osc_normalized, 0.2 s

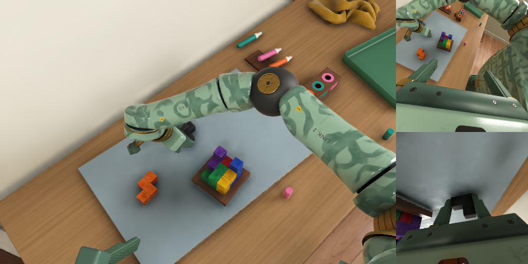R 576 -314 30, -13 -48 -87, 97 -26 0, 48. L 357 20 347, -12 -73 -67, -99 7 11, 110. Base. Camera 266 57 848, 30 -42 -86, -83 -55 -2

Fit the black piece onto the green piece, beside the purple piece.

[-0.001, 0.004, 0.015, 0.000, 0.000, 0.000, 0.17, 0.000, 0.000, 0.000, 0.000, 0.000, 0.000, -1.00, 0.000, 0.000, 0.000]
